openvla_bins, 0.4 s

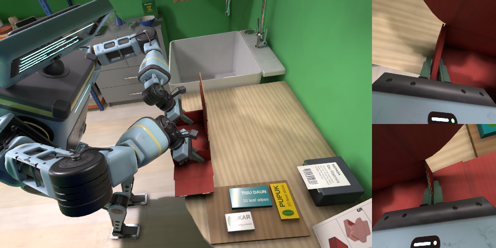R 53 129 781, 67 54 52, -2 70 -71, 2. L 18 -18 926, 68 46 57, 10 71 -69, 15. Base. Camera 1460, -14 -71 -69

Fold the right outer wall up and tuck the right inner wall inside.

126 125 124 128 128 128 56 128 126 124 120 134 133 16 128 128 128
